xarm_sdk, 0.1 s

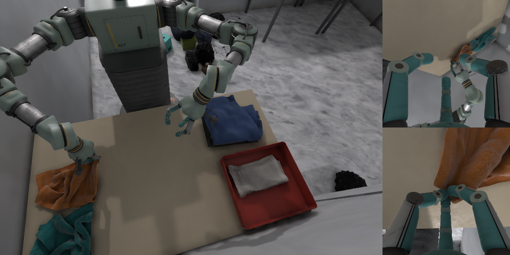R 553 -263 91, -1 0 -100, -54 -84 0, 0, tips 0 -5 143, 11 4 146, -6 2 147. L 575 106 260, 15 -58 -80, 98 1 17, 50, tips 0 33 147, 29 -17 147, -28 -16 146. Base. Camera 887 47 897, -41 16 -90, 26 96 5
right.set_servo_cartesian([553.0, -262.9, 90.8, 179.9, 0.3, -33.0])
right.set_gripper_position(0)
right.move_thumb(0.0, -5.1, 143.5)
right.move_index(11.0, 3.9, 145.7)
right.move_middle(-6.5, 2.2, 146.7)
left.set_servo_cartesian([575.4, 106.0, 260.0, 167.9, 35.0, 83.8])
left.set_gripper_position(298)
left.move_thumb(0.0, 32.9, 146.5)
left.move_index(28.7, -16.6, 147.0)
left.move_middle(-28.2, -16.4, 146.4)
base.move(0.0, 0.0, 0.0)

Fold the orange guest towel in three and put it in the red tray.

right.set_servo_cartesian([551.4, -253.2, 119.3, 180.2, -0.5, -30.4])
right.set_gripper_position(169)
right.move_thumb(0.0, 14.2, 129.9)
right.move_index(-20.9, -11.6, 119.9)
right.move_middle(24.4, -13.9, 117.9)
left.set_servo_cartesian([572.9, 106.7, 260.9, 168.6, 38.1, 83.2])
left.move_thumb(0.0, 33.1, 146.5)
left.move_index(28.1, -16.2, 146.9)
left.move_middle(-28.3, -16.5, 146.3)
base.move(0.0, 0.1, 0.0)
